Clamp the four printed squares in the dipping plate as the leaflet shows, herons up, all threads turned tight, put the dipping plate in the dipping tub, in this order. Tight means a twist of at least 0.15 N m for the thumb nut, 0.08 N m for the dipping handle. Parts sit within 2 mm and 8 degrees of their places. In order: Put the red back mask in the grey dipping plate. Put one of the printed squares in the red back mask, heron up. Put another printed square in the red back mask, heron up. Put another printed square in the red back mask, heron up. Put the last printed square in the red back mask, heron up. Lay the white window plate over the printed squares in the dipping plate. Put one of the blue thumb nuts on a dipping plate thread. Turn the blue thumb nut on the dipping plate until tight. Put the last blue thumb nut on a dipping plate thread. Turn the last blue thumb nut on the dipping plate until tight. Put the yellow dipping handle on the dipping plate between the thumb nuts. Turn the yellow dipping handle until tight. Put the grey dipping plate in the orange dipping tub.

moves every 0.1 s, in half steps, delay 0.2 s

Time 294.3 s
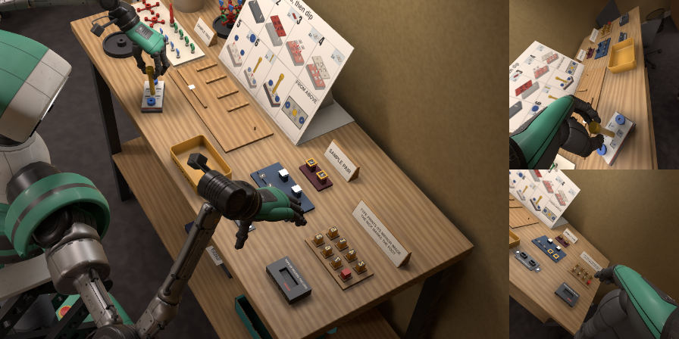C548 R509757441499600500580501560096t515488623i521606624m504606625r487607622l472604602e449767384 L435796603500600500408500538017t515470624i524438625m506437625r490460566l478461560e332751606

Li499500500m500504500
Li499499500m500504500
Lm500504500
Lm500505500
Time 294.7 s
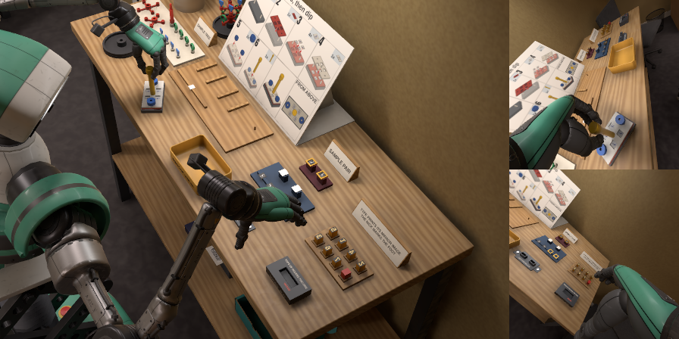C548 R509757441499600500580501560096t515488623i521606624m504606625r487607622l472604602e449767384 L435796603500600500408500538014t515471625i524441626m506442625r490460566l478461560e332751606

Lt501494499i500503499m500501499
Lt501489498i499506499m500503498r500500498l501500498
Lr500500497
L500494500t501490497i499506498m500504498r500500497l501499497
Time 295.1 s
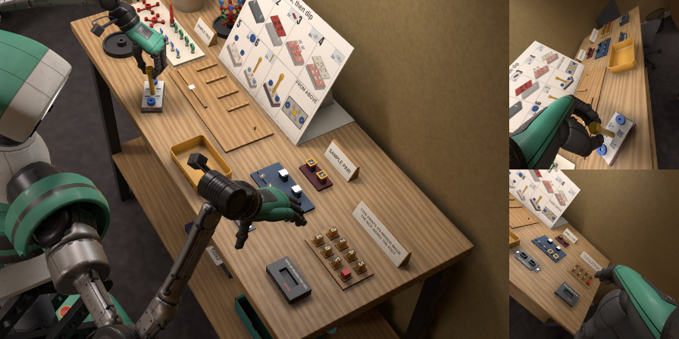C548 R509757441499600500580501560096t515488623i521606624m504606625r487607622l472604602e449767384 L435796603500600500408500538012t515469624i524440625m506445625r490460566l478461560e332751606

L500488500t501489496i499507497m500505497r500500497
L500480500t501487496i499508497m499506497r500500497l501500498
L501474497r500500497l500500498
L508464489500498500500t501486496i498509497m499506497r500500497l500500498
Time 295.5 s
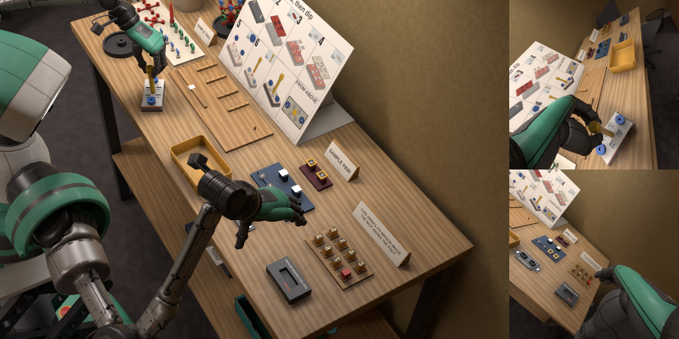C548 R509757441499600500580501560096t515488623i521606624m504606625r487607622l472604602e449767384 L435795603500600500408500538008t515467624i524441625m506446624r490460562l479460556e332751606

L519458475500494500500t502485495i498511496m500504498l500500498
L538462453500488500500t503483494i498513495m500504498r500499497l500499498e527466496
L552468433500484500500l500499498
L561472423502482499500l500499498
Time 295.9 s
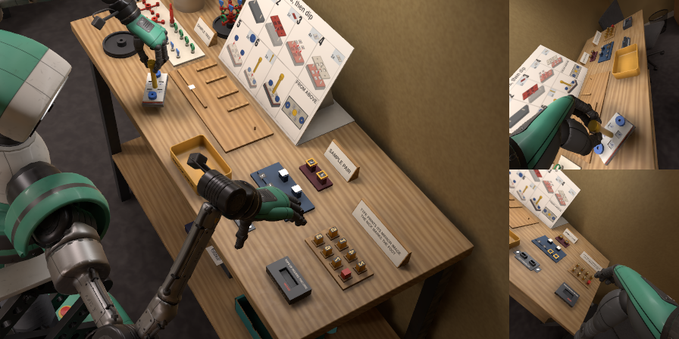C548 R509757442499600500580501560096t515488623i521606624m504606625r487607622l472604602e449767384 L438788600500600500407500536005t514465623i524441625m506449623r490460559l479460554e333748606

L563472417502480499500m500505498r499499499
L563472419500480500500e563452483
L563470419499480498500e566446475
L563470419499480498500i496513495m500504498r500499499l500499499e568448470
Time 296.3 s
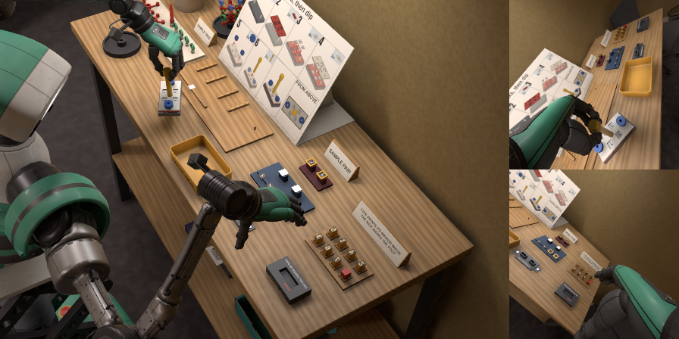C548 R509757441499600500580501560096t515488623i521606624m504606625r487607622l472604602e449767384 L450783584499600501403499523004t514464623i525441625m506449623r490458557l478459551e343740604

L561472418501480497500e569448463
L556478414499480498500e569452459
L547486407499480498500e564452452
L533496402500480500500e557454448
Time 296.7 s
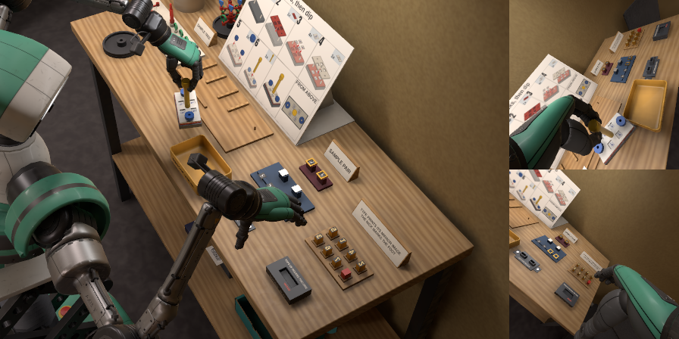C548 R509757441499600500580501560096t515488623i521606624m504606625r487607622l472604602e449767384 L463777568500600500400500509004t514464623i524441625m506449624r490457556l478458551e358729598

L523504403502480499500t504483495i497515495e551456445
L514508409499482498500e543462446
L511510424499486498500
L507506444499490498500
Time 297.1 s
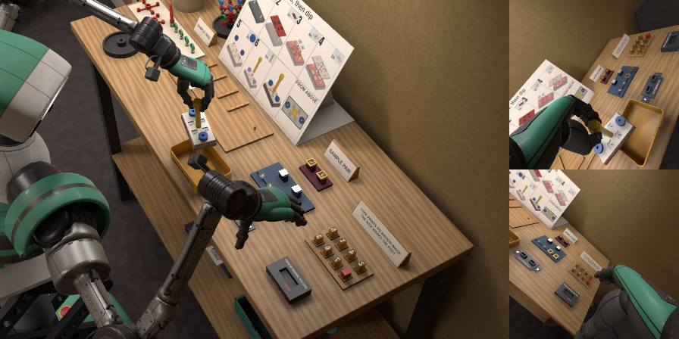C548 R509757441499600500580501560096t515488623i521606624m504606625r487607622l472604602e449767384 L470777548499600501400499495005t515464624i524441626m506449624r490457556l478458550e370720588

L504502463500494500500
L500500482500496500500
hold
Lt503483494i497516494m500503499
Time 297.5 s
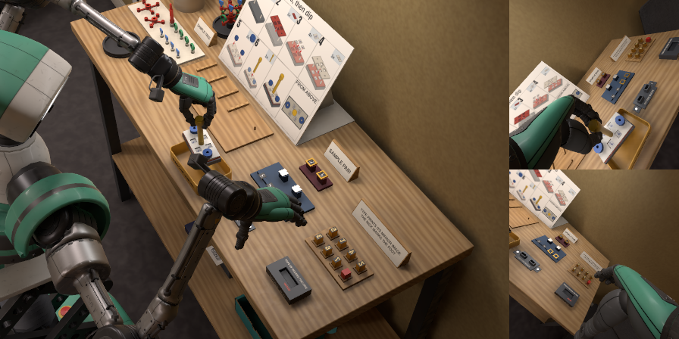C548 R509757441499600500580501560096t515488623i521606624m504606625r487607622l472604602e449767384 L472779538500600500401500489005t515464624i524440626m506449624r490457556l478458550e376716580

hold
hold
L500498500
hold
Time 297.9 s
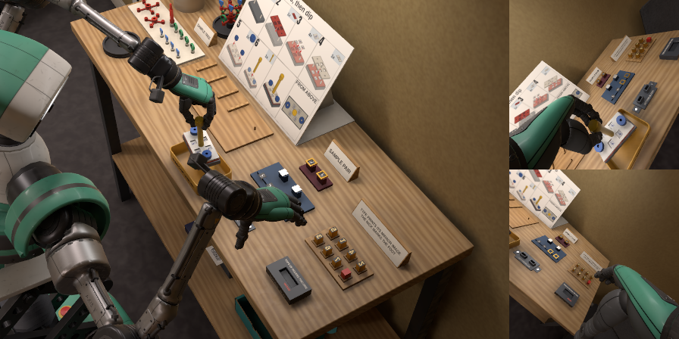C548 R509757441499600500580501560096t515488623i521606624m504606625r487607622l472604602e449767384 L471779538500600500401500488005t515464624i526441626m506448624r490457556l478458550e377715580

L498500501498498501500
L494508501491488500500
L491520500487480500500t505483493i495516493
L491532500488482499500e499498498
